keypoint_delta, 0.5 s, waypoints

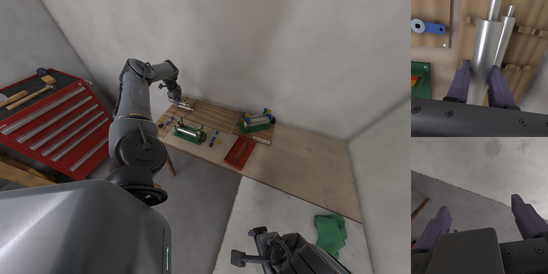R 154 511 -28, 0 100 0, 15 0 -99, 94. L -198 631 812, 9 98 17, 41 -19 89, 29. Base. Head 82 52. Camera 754, 0 79 61, 100 0 0

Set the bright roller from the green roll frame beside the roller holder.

R500500500 L496569506488505479512494531 B500500500 E499500
